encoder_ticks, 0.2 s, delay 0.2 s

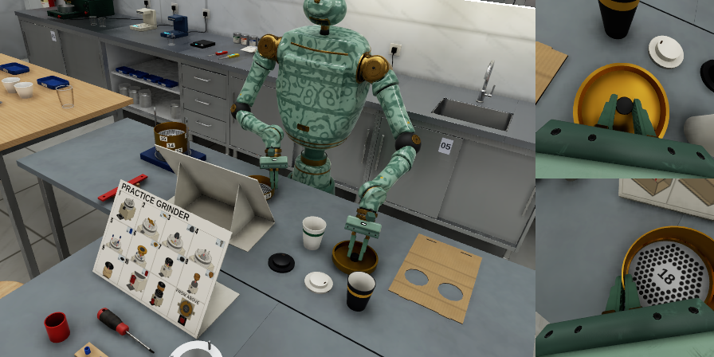R joints 24 20 -65 105 32 -77 -129, 380 13 32, 42 36 -83, 64 -77 -1, 4. L joints 29 44 -33 70 48 -49 -141, 570 450 30, 59 10 -80, 17 -99 0, 27. Torso joints 387. Base. Camera 1616 730 939, -73 -44 -52, -55 84 5
2322,2272,1313,3244,2415,1176,575,4,2376,2547,1669,2848,2589,1491,449,27,387,0,0,2048

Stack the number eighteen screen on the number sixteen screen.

2342,2272,1356,3365,2505,1003,639,0,2365,2610,1712,2989,2646,1361,519,17,387,0,0,2048
